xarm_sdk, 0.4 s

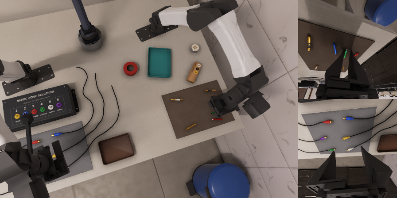R 398 -295 114, 0 -1 -100, 4 100 -1, 75. L 527 348 14, 8 -29 -96, 100 -4 9, 17. Camera 559 -65 811, -24 20 -95, 46 89 7
right.set_servo_cartesian([397.8, -294.7, 113.8, -179.5, 0.2, 177.7])
right.set_gripper_position(850)
left.set_servo_cartesian([527.5, 347.5, 14.2, 174.6, 16.4, 86.4])
left.set_gripper_position(189)

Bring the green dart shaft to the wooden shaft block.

left.set_servo_cartesian([525.1, 347.4, 13.7, 174.5, 16.4, 86.5])
left.set_gripper_position(0)
